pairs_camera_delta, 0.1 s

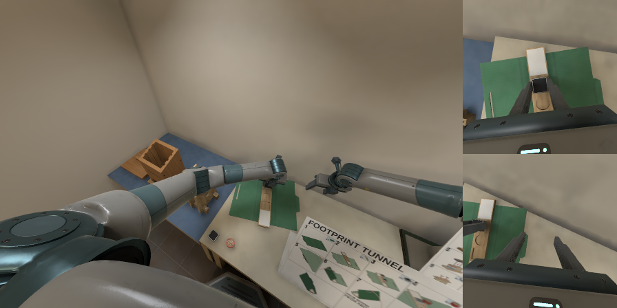R 435 182 790, 2 41 91, 97 22 -12, 76. L 214 178 889, 8 45 89, 97 17 -17, 40. Base. Camera 812, 0 -70 -72

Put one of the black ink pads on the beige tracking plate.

R: position x=+0 y=+0 z=+0 | L: position x=-1 y=+10 z=+10 rotation rx=-0.5 ry=-0.4 rz=-0.3 grip=-39 | base forward=+0 left=+0 turn_left=+0.0
